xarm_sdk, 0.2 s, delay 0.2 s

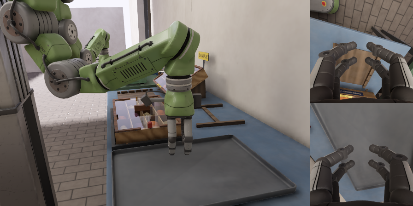R 340 -381 124, 0 2 -100, 36 93 2, 30, tips 19 -23 147, 18 24 147, -18 23 147, -18 -23 147. L 276 539 142, 0 0 -100, -12 99 0, 19, tips 19 17 146, 18 -17 146, -18 -17 146, -18 16 147. Base. Camera 129 -829 398, 30 90 -31, 94 -33 -4
right.set_servo_cartesian([340.2, -380.6, 124.2, 179.0, -0.1, 158.8])
right.set_gripper_position(205)
right.move_thumb(18.8, -22.9, 146.6)
right.move_index(18.4, 23.5, 146.7)
right.move_middle(-18.4, 23.4, 146.9)
right.move_ring(-18.4, -23.1, 146.7)
left.set_servo_cartesian([275.6, 539.5, 142.4, -179.8, 0.2, -173.3])
left.set_gripper_position(125)
left.move_thumb(18.6, 17.3, 146.5)
left.move_index(18.4, -17.2, 146.4)
left.move_middle(-18.4, -16.8, 146.3)
left.move_ring(-18.4, 16.4, 146.6)
base.move(0.0, 0.0, 0.0)

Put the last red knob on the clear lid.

right.set_servo_cartesian([282.4, -469.9, 121.3, 180.0, -0.1, 158.8])
right.set_gripper_position(198)
right.move_thumb(18.8, -22.5, 146.4)
right.move_index(18.4, 22.8, 146.7)
right.move_middle(-18.4, 23.2, 146.9)
right.move_ring(-18.4, -23.4, 146.7)
left.set_servo_cartesian([275.7, 539.6, 142.2, -179.8, 0.1, -173.3])
left.move_thumb(18.6, 17.4, 146.5)
left.move_index(18.4, -17.3, 146.4)
left.move_middle(-18.4, -16.8, 146.4)
left.move_ring(-18.4, 16.7, 146.7)
base.move(0.1, 0.0, 0.0)
